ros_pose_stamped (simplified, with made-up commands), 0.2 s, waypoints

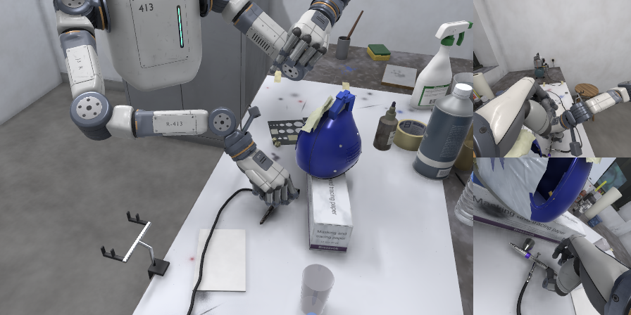R 508 88 26, 8 5 -100, 85 51 10, 13, tips 18 27 106, 18 67 107, 6 43 75, -10 40 67, -22 39 59. L 431 122 312, -7 -64 -77, -81 48 -33, 0, tips 21 -44 81, 17 -47 124, 6 -44 75, -10 -40 66, -23 -39 59. Camera 1021 -270 642, -70 36 -62, 46 89 0
right_pose: {position: {x: 0.5085, y: 0.0885, z: 0.0256}, orientation: {x: 0.492, y: 0.869, z: 0.043, w: 0.024}}
right_gripper: {position: 0.0130}
right_thumb: {thumb_x: 0.0178, thumb_y: 0.0270, thumb_z: 0.1061}
right_index: {index_x: 0.0177, index_y: 0.0666, index_z: 0.1074}
right_middle: {middle_x: 0.0061, middle_y: 0.0434, middle_z: 0.0747}
right_ring: {ring_x: -0.0097, ring_y: 0.0401, ring_z: 0.0665}
right_little: {little_x: -0.0216, little_y: 0.0387, little_z: 0.0594}
left_pose: {position: {x: 0.4314, y: 0.1221, z: 0.3117}, orientation: {x: 0.419, y: -0.841, z: 0.288, w: 0.186}}
left_gripper: {position: 0.0000}
left_thumb: {thumb_x: 0.0210, thumb_y: -0.0445, thumb_z: 0.0807}
left_index: {index_x: 0.0172, index_y: -0.0475, index_z: 0.1244}
left_middle: {middle_x: 0.0063, middle_y: -0.0436, middle_z: 0.0747}
left_ring: {ring_x: -0.0097, ring_y: -0.0399, ring_z: 0.0663}
left_little: {little_x: -0.0225, little_y: -0.0389, little_z: 0.0595}

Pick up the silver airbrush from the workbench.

right_pose: {position: {x: 0.5089, y: 0.0893, z: 0.0106}, orientation: {x: 0.489, y: 0.871, z: 0.047, w: 0.024}}
right_gripper: {position: 0.0122}
right_thumb: {thumb_x: 0.0169, thumb_y: 0.0263, thumb_z: 0.1066}
right_index: {index_x: 0.0171, index_y: 0.0667, index_z: 0.1078}
right_middle: {middle_x: 0.0059, middle_y: 0.0433, middle_z: 0.0747}
right_ring: {ring_x: -0.0098, ring_y: 0.0401, ring_z: 0.0660}
right_little: {little_x: -0.0214, little_y: 0.0386, little_z: 0.0600}
left_pose: {position: {x: 0.4316, y: 0.1223, z: 0.3115}, orientation: {x: 0.419, y: -0.841, z: 0.288, w: 0.186}}
left_thumb: {thumb_x: 0.0215, thumb_y: -0.0445, thumb_z: 0.0812}
left_index: {index_x: 0.0166, index_y: -0.0485, index_z: 0.1245}
left_middle: {middle_x: 0.0063, middle_y: -0.0436, middle_z: 0.0746}
left_ring: {ring_x: -0.0097, ring_y: -0.0399, ring_z: 0.0662}
left_little: {little_x: -0.0223, little_y: -0.0386, little_z: 0.0594}
